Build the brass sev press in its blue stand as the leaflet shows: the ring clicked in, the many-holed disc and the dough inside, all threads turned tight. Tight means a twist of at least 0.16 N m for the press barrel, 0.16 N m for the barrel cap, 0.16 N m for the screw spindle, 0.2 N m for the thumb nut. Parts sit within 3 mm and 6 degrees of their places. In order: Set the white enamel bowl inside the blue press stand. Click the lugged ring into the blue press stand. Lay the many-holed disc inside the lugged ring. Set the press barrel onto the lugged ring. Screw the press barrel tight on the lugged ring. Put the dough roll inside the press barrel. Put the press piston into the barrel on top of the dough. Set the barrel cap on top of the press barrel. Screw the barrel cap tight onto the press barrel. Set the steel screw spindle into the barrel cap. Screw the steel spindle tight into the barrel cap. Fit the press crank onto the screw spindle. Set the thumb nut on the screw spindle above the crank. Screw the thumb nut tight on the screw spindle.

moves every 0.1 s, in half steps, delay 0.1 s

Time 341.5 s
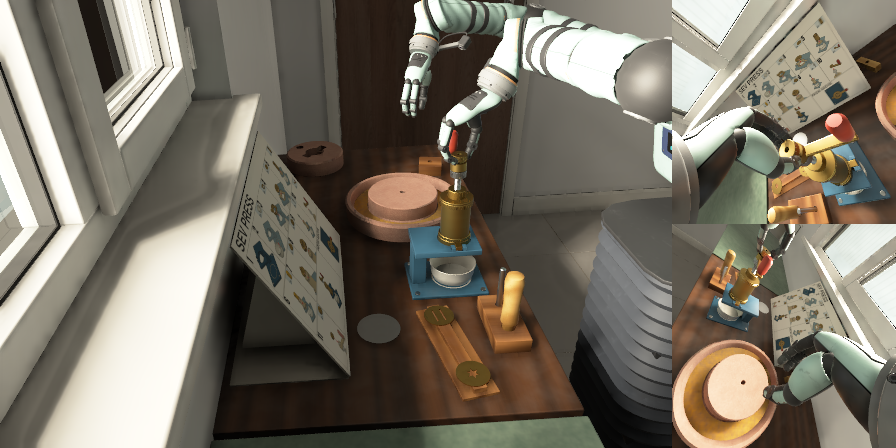C531 R539605541500600500445500417035t513516605i517563606m503563605e615574593 L548601469500600500597500526019t514476604i518444605m503444604e589554402

L502496496501608502500t501478492i499514496m501506498
L502496496503610500500t500479493i499513496
L500496497502610499500t500480493m500505498
L500498497500608500500t499482494i500512496e493576495
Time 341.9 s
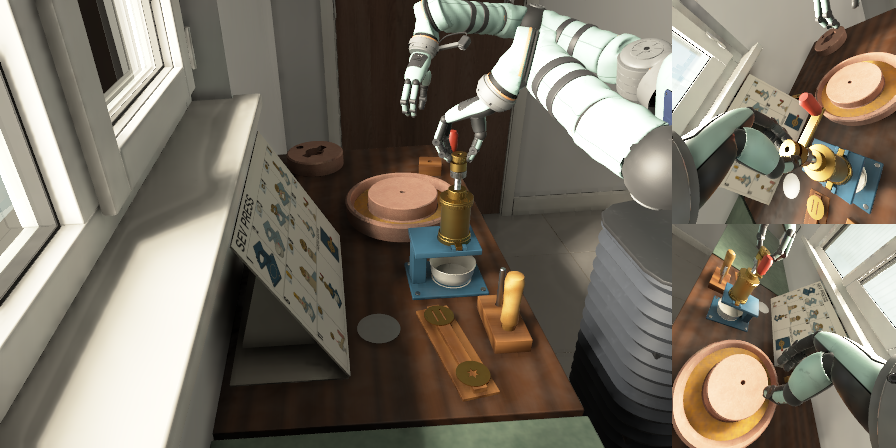C531 R539605541500600500445500417035t513516605i517563606m503563605e615574593 L548601469500600499585499447019t514476604i518444605m504444604e588572386

L500498497503610500500t499484495i500510497m500504499
L500496497503610500500t499485495
L500496497502610499500t500486496i499509498
L500498497502608499500
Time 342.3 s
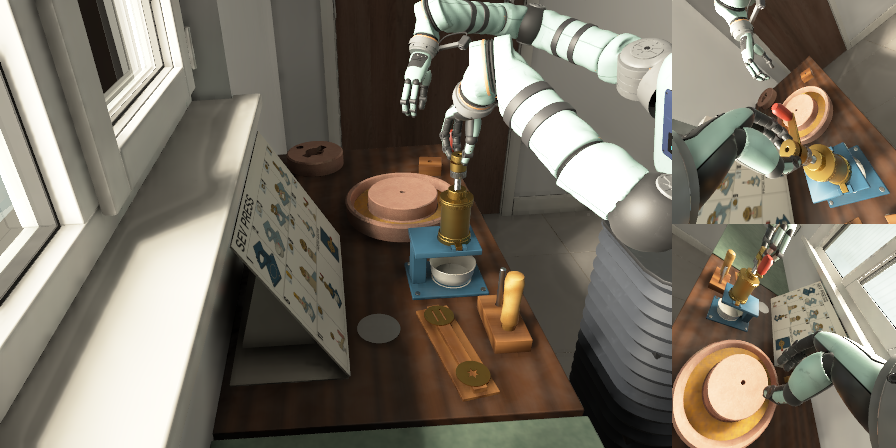C531 R539605541500600500445500417035t513516605i517563606m503563605e615574593 L548601469500600499520499402020t513476604i518444605m503444605e586585389

L502496499502604499500t500485495i499511497m501505498
L502496499500592500500t500489497i499508498m501504499
L502498499501556502500t500496499i500503499m500501499
Lt500501500i500499500m499500500
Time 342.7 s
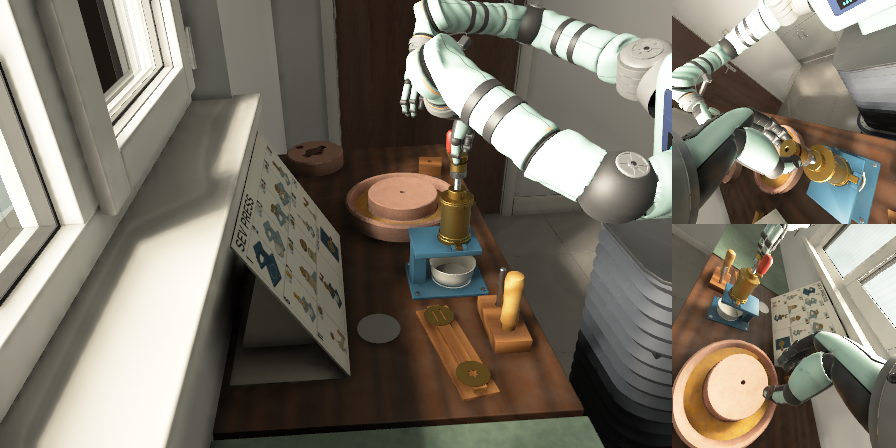C531 R539605541500600500445500417035t513516605i517563606m503563605e615574593 L548601468501600499447500415020t513476604i518443605m504444605e582583404

Lt499501500i500499500m499499500
L503496497498502501500t499502500i500498500m500498500
Lt499502500i500498500m500497500
Lt500503500i500497500m500497500
